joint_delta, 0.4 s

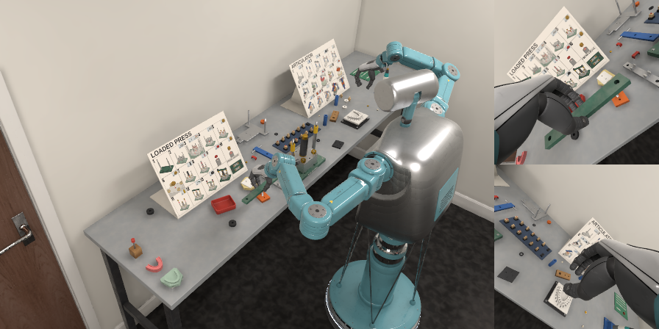R joints 125 82 -85 124 86 -87 43, 427 -352 297, 0 0 -100, 100 0 0, 28, tips 15 25 124, 23 69 125, 7 68 126. L joints 100 92 -89 129 67 -62 43, 437 383 156, 2 0 -100, -100 0 -2, 20, tips 15 -30 124, 24 -65 125, 6 -65 125. Torso joints 288. Base. Camera -391 1417 1388, 50 -58 -64, -75 -66 0

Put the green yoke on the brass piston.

R497503497502497505500501t500500500i500500500m500500500 L567344532541509354663485t503471488i498515495m499514494 T503 B500500500
